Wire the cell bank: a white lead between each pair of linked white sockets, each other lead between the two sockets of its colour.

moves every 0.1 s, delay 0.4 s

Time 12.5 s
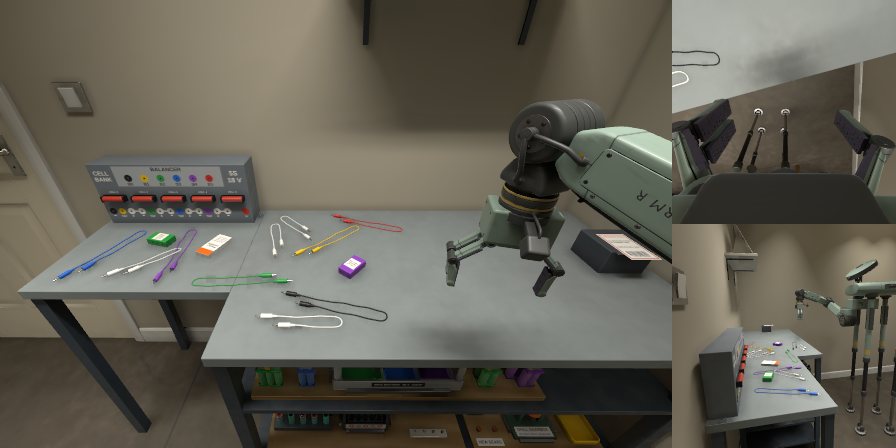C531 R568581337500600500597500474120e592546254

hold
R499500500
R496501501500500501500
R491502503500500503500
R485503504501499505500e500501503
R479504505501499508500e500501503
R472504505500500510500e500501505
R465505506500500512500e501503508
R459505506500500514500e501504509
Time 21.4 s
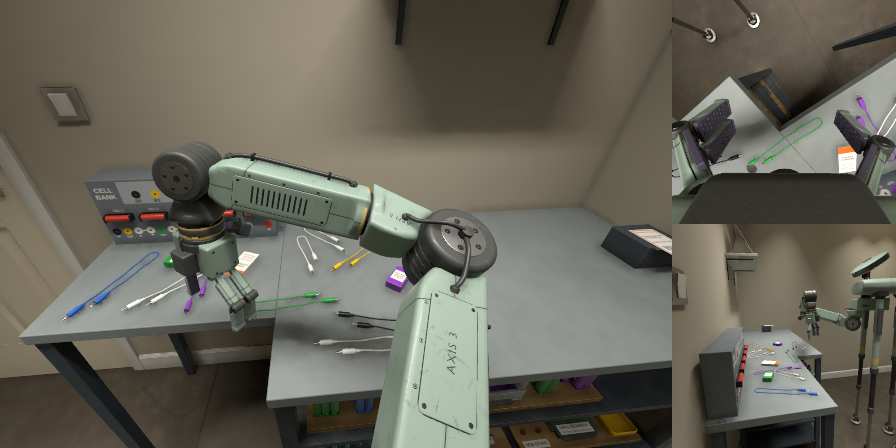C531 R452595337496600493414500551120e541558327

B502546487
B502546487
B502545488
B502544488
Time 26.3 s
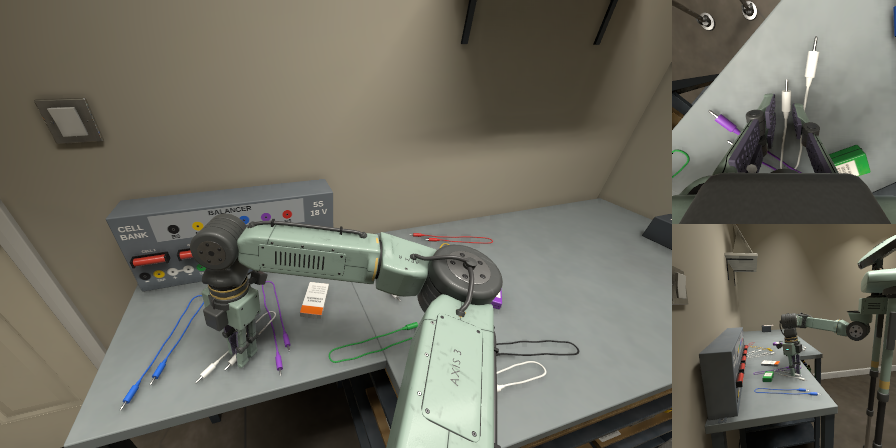C531 R457624336496600492410500544022e548573328

hold
hold
hold
hold
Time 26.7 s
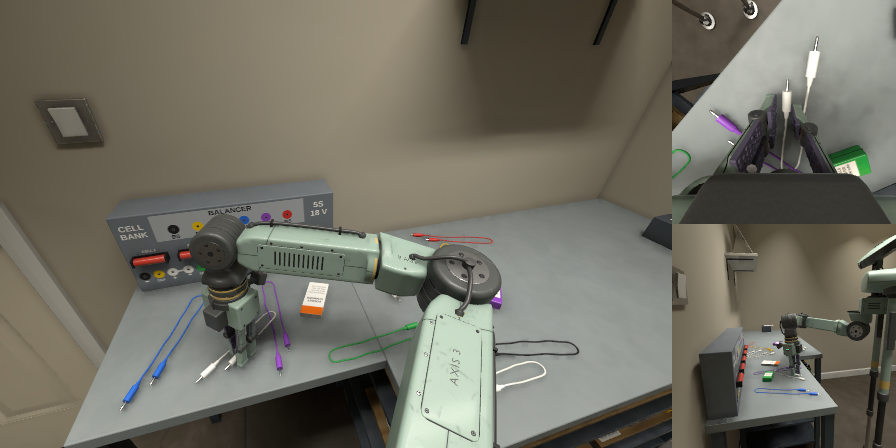C531 R457624336497600492410501544015e548573328

hold
hold
hold
R499494500
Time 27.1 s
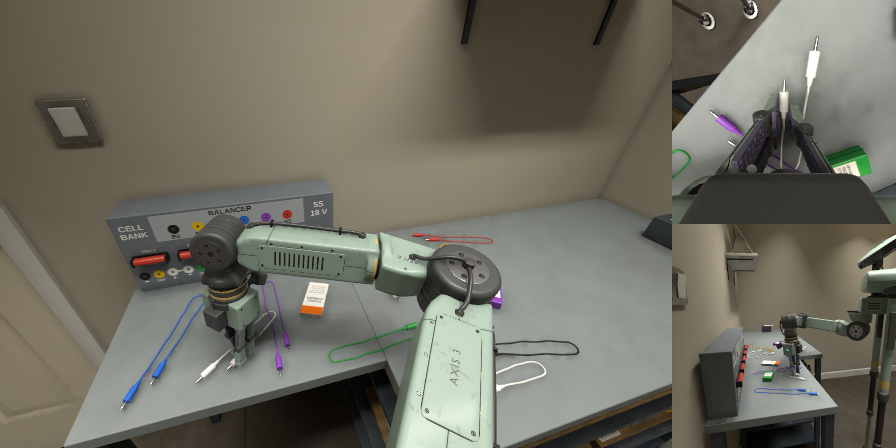C531 R457624336497600492410501544010e548573328

R499486499
R499475494
R499467487e499482498
R496469476e497480498
R492476468e494484500
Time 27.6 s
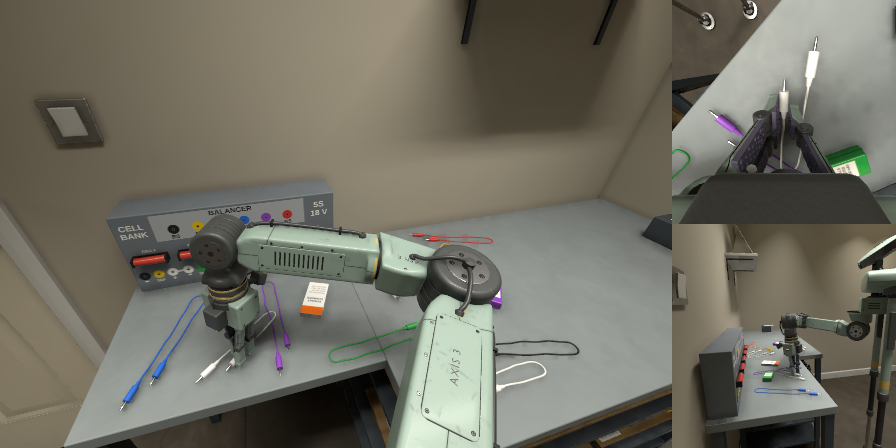C531 R457623336497600492410500544010e548573328

R483486474499502500500e485488504
R475493486499506500500e478489507
R478499502499517501500e483493505
R486502515499528502500e495493500
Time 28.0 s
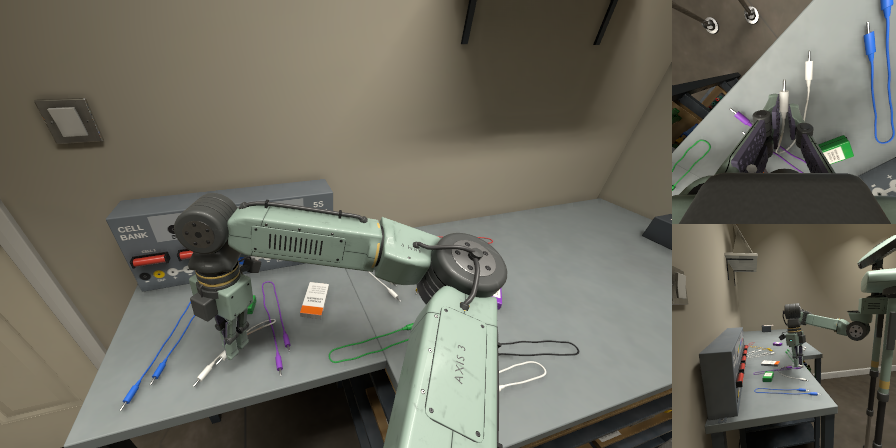C531 R456612330496600493410500544010e547567327

R489503524498539502500e500493498
R489503528499545502500e499491498
R488503529500547502500e498490498
R488502530500548503500e497487497
